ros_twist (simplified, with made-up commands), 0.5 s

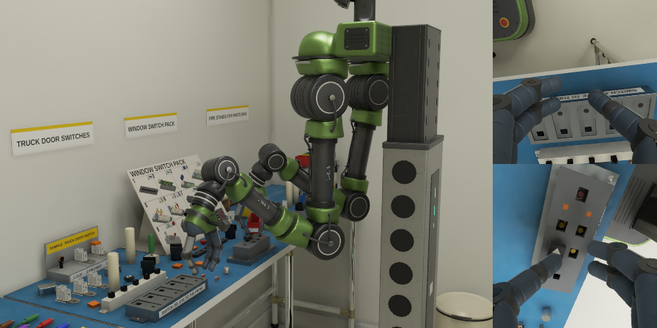R 341 98 79, -6 0 -100, -91 -40 5, 24, tips 0 -21 146, 12 20 146, -12 20 147. L 276 495 96, 0 0 -100, 21 98 0, 26, tips 0 22 146, 12 -21 147, -12 -21 146. Base. Camera -423 1545 545, 47 -87 -16, -88 -48 -1

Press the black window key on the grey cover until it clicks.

right_twist: {linear: {x: 0.000, y: 0.001, z: -0.020}, angular: {x: 0.00, y: 0.00, z: 0.00}}
right_gripper: {position: 0.024}
right_thumb: {thumb_x: 0.000, thumb_y: 0.000, thumb_z: 0.000}
right_index: {index_x: 0.000, index_y: 0.000, index_z: 0.000}
right_middle: {middle_x: 0.000, middle_y: 0.000, middle_z: 0.000}
left_twist: {linear: {x: 0.000, y: 0.000, z: 0.000}, angular: {x: 0.00, y: 0.00, z: 0.00}}
left_gripper: {position: 0.026}
left_thumb: {thumb_x: 0.000, thumb_y: 0.000, thumb_z: 0.000}
left_index: {index_x: 0.000, index_y: 0.000, index_z: 0.000}
left_middle: {middle_x: 0.000, middle_y: 0.000, middle_z: 0.000}
cmd_vel: {linear: {x: 0.000, y: 0.000}, angular: {z: 0.000}}
